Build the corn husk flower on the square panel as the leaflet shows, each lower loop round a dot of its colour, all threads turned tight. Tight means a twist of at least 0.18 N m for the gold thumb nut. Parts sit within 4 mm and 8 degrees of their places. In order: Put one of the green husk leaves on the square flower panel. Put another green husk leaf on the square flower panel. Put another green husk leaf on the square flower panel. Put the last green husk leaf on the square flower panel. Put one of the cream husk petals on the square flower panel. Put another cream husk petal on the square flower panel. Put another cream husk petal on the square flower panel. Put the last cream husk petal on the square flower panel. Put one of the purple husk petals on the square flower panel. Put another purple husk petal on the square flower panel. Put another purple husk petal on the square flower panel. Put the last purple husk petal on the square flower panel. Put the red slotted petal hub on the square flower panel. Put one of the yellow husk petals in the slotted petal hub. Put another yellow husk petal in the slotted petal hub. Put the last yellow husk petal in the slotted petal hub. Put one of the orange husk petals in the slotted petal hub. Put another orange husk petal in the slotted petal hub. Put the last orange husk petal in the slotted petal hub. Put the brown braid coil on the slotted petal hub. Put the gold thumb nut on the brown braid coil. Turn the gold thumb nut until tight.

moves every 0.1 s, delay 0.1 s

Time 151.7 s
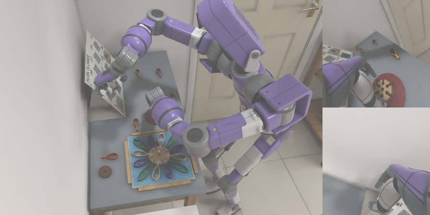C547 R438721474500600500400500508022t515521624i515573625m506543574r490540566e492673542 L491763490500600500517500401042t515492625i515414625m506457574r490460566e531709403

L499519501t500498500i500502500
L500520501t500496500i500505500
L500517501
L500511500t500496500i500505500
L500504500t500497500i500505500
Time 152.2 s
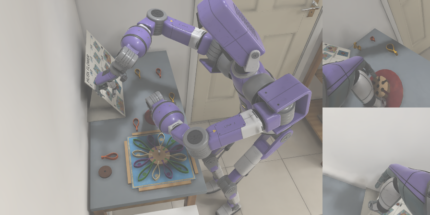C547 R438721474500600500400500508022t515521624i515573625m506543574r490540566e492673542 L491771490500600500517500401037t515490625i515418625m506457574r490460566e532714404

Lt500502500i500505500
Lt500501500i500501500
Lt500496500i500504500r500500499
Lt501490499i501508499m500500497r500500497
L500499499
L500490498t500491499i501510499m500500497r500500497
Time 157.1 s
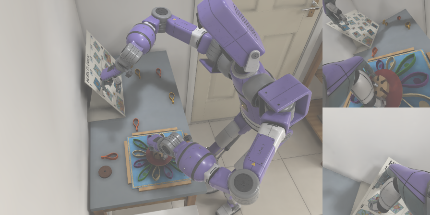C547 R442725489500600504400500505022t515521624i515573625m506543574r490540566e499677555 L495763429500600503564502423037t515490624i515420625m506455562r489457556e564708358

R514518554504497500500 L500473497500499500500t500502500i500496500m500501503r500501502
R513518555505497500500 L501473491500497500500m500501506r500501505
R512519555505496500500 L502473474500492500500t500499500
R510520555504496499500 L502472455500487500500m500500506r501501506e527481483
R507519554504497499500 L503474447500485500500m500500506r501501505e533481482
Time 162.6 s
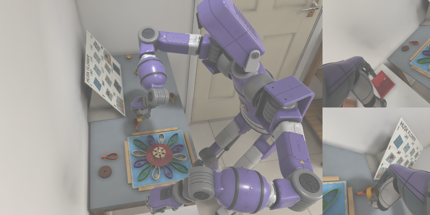C547 R475752466505599510417499556014t515527624i515566625m506544563r490543556e484683522 L499720347499600499600501492040t515492624i515415625m506457574r490459566e596687344

R512498441498510501500e507481429
R512497439498510502500e512488432
R512498439497510502500e517498437
R512501443498510502500
R512505446498509502500
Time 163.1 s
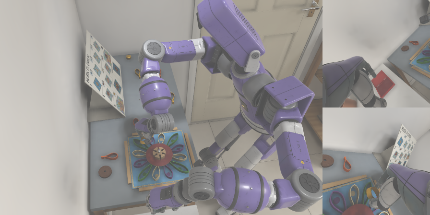C547 R480751437504600506429499570014t515527624i515566625m506544563r490543556e488674484 L499721347500600499600500492040t515492624i515415625m506457574r490459566e596687344

R508513463498506501500e515521466
R504517479498503501500e507525484
R501513492
hold
hold
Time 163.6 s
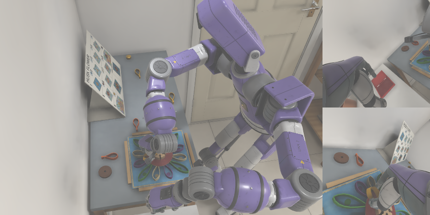C547 R484756419503600503436499577014t515527624i515566625m506544563r490543556e495684468 L499721347499600499600501492040t515492624i515415625m506457574r490459566e596687344

R500500500
hold
R500503500500499500500
R500505501501498500500
R500506501
R500505500
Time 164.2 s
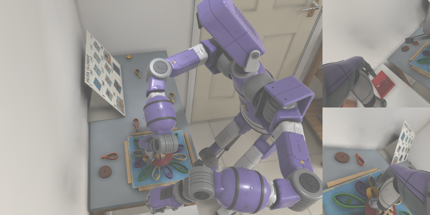C547 R484758419502600503435499576014t515527624i515566625m506544563r490543556e495685468 L499721347499600499600501492040t515492624i515415625m506457574r490459566e596687344

R501504501500500499500
R501503501501500498500
R499504499504500495500e503510495
R498507497507500492500e506518492
R497509497508500491500e508522490
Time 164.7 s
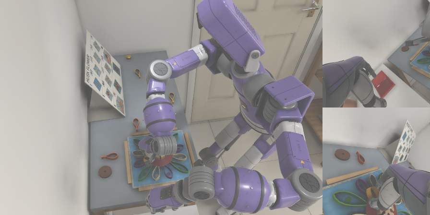C547 R484760419505600505435499576014t515527624i515566625m506544563r490543556e496688467 L499721348499600499600501492040t515492624i515415625m506457574r490459566e596686344

R497509498507500492500e508521491
R498509499506500494500e509517491
R498509499504500496500e508513492
R499507500502501498500e505510496
R499505500501502499500e503508499
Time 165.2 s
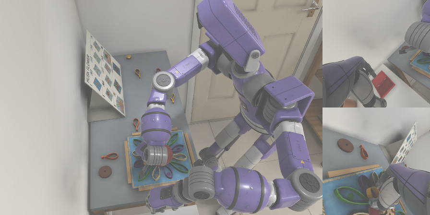C547 R483764419519597518435499576014t515527624i515566625m506544563r490543556e500697462 L499720347499600499600501492040t515492624i515415625m506457574r490459566e596686344

R499502500
hold
hold
hold
Rt500504499i501496499
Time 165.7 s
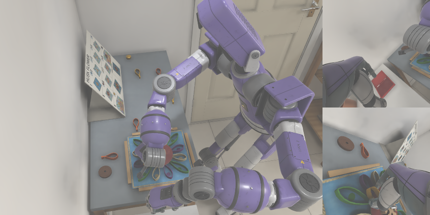C547 R483766419521596519436499577014t515527624i515566625m506544563r490543556e501700461 L499721347499600499600501492040t515492624i515415625m506457574r490459566e596687344

Rt499500500i500500501
Rt500499500i500501500
Rt500498500i500501500
R500501500t500498500i500502499
Rt500497500i500503500
Rt500497500i500503500
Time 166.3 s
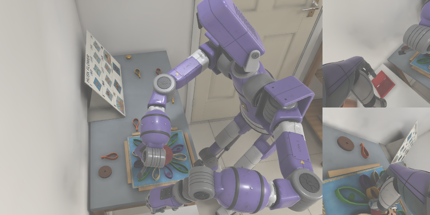C547 R483766419521596519436499577017t515524624i515568626m506544563r490543556e501700461 L499721347499600499600501492040t515492624i515415625m506457574r490459566e596687344

Rt500498500i500503500m500499505r500498504
Rm500500506r500497506
Rm500500506r500498507
R500498500m500500506r500499506
R500494500m500500505r500500504
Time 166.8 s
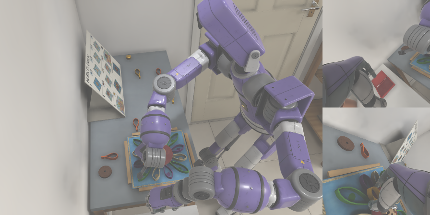C547 R483766419521596519436499577021t515522624i515572625m506544568r490541560e501700461 L499721347499600499600501492040t515492624i515415625m506457574r490459566e596687344

R500489500m500500502r500500503
R500485500m500500502
R499483504500499500500t500499500
R498483512500497500500i499500500
R496488526500494500500m500500501e480479527
